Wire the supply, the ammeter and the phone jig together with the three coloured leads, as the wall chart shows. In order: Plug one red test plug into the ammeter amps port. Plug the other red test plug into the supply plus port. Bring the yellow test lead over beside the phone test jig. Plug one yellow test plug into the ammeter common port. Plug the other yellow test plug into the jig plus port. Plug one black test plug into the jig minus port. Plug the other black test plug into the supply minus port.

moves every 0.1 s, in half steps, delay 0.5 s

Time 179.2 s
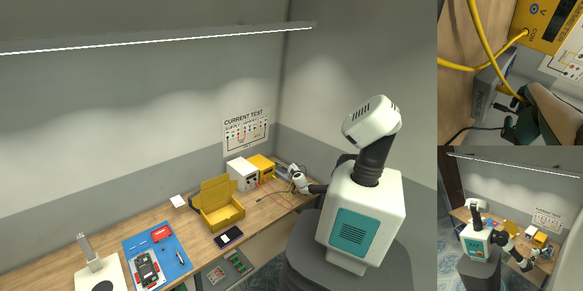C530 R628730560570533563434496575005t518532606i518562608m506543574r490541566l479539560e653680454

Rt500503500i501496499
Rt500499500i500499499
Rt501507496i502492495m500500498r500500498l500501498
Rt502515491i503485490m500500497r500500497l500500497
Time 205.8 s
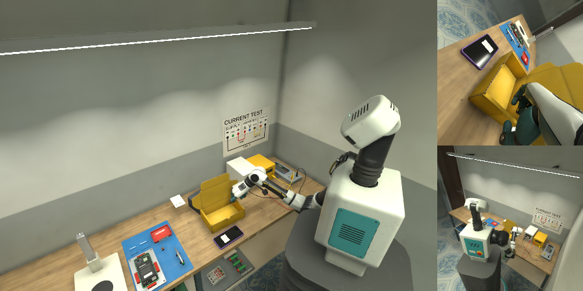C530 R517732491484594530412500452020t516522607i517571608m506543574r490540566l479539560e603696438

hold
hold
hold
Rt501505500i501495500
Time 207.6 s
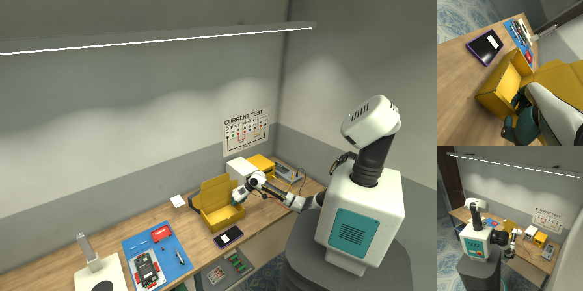C530 R517737491484594530412500452003t518532607i519557608m506543574r490540566l479539560e603697437

Rt501508494i502490494l501500497
Rt501509495m500500497r500500497
Rt501511495i502490495m500500497r500500497l501501498
R501496498m500500497l501500498
Ri501489495m500500497r500500497l500500498
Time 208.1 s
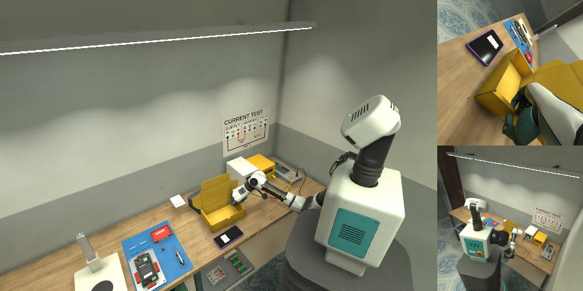C530 R517737491484594530412500452000t518535607i519557608m506543574r490540565l479539559e603697437

Rt500512494i500488494m500500497l500500498
R501496498m500500497r500501497l500500498
R508494502500498500500i503488492m500500497l500501498
R516492508500496500500
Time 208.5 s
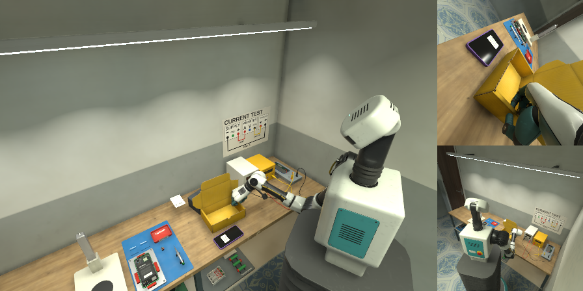C530 R517737491484594530412500452000t519536606i521556607m506543569r490540562l479540556e603697437

R534492514t502512493m500501498r500501498l500501499
R549492516500502500500
R563494512500508500500
R567496506500512500500m500501499r499501499l500501499
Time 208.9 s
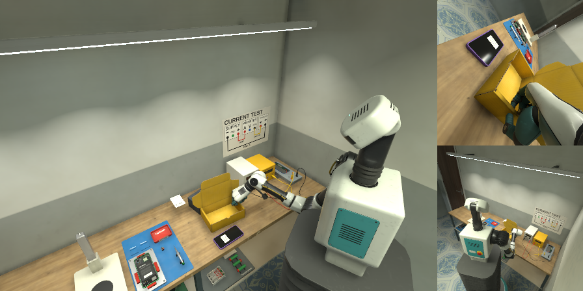C530 R517737491484594530412500452000t517536606i518556609m506544566r490540558l479540553e603696438

R568496499500518500500
R568496497502522501500
R567498494500524500500
R565498490500522500500
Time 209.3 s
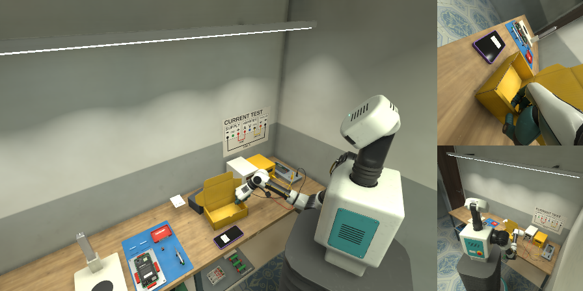C530 R523736493483594530413500451000t518536606i518556608m506544563r490541557l478541552e609696441

R564498487500522500500
R567498487501520498500
R567498487501516498500
R566498488500512500500
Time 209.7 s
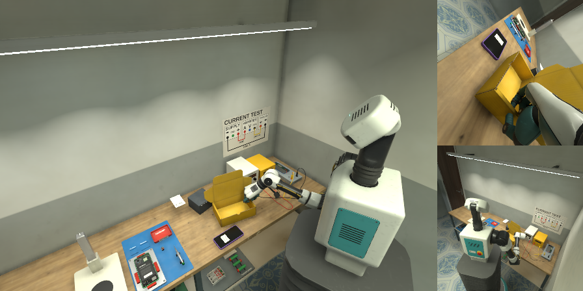C530 R536736494487594531408500462000t518536606i518556608m506545562r490542556l478542551e625696441

R565500490500504500500
R560500494500496500500
R544502496500492500500
R526504499500492500500
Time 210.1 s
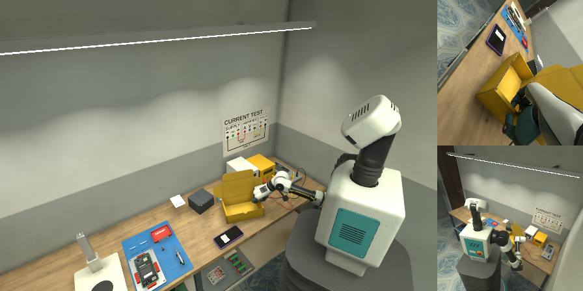C530 R552736492492594533403500477000t518536606i518556608m506545562r490542556l478542551e646691440

R510502499
hold
hold
Rt501511494r500501500
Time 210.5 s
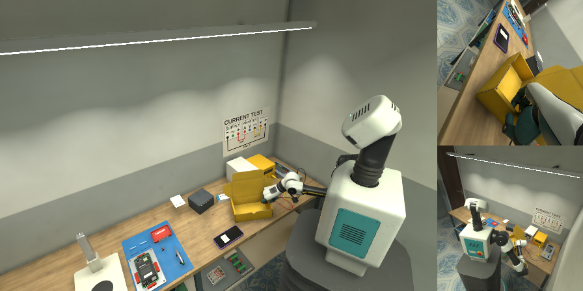C530 R564736491493594533402500479000t518536606i518556608m506545562r490542556l478542551e661680445

hold
hold
hold
R497500501
